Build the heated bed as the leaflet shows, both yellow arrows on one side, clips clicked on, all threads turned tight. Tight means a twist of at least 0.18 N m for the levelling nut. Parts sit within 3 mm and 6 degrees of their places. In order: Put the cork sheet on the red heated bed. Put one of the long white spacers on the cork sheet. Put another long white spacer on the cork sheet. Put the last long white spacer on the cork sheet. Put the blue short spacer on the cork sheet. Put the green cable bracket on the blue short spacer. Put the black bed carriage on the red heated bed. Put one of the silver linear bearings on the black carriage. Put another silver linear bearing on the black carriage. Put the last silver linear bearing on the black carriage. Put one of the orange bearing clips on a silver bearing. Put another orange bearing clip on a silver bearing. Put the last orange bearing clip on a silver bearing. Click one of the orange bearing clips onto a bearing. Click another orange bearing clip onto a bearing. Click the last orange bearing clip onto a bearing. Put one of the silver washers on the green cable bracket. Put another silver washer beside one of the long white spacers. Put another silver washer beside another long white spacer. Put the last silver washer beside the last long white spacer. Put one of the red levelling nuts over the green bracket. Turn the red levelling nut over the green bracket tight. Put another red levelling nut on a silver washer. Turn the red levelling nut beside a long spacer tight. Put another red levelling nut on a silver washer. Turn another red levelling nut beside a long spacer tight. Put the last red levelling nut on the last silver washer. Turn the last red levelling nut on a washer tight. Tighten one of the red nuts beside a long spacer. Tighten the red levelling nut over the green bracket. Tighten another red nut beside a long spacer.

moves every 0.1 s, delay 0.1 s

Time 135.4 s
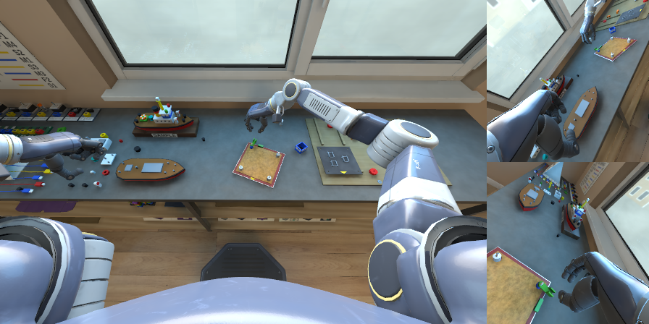C558 R512632376497600501407497537022t515528624i524565626m506565626r490541566l478539559e587575308 L395599310501600500452500412021t517478607i517428608m506457574r490460566l479461560e384591226 E500557

hold
B500497500
B500487500
B500472500
B500459499
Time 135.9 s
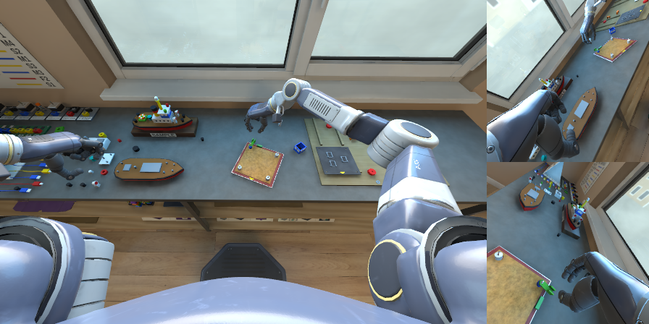C558 R514632376498600501407498537022t515528624i524565626m506565626r490541566l478539559e590575308 L396600310501600500452501412021t517478607i517428608m506457574r490460566l479461560e386591226 E500557

B500449499
B500443499
B500440499
B500442499
B499448499
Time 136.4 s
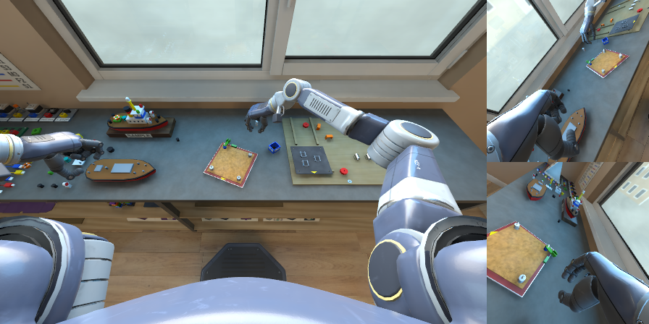C558 R512632376497600501407497537022t515528624i524565626m506565626r490541566l478539559e587575308 L395599310500600500452500412021t517478607i517428608m506457574r490460566l479461560e383591226 E500557

B499457499
R499499499 B500469499
B500483500
hold
hold
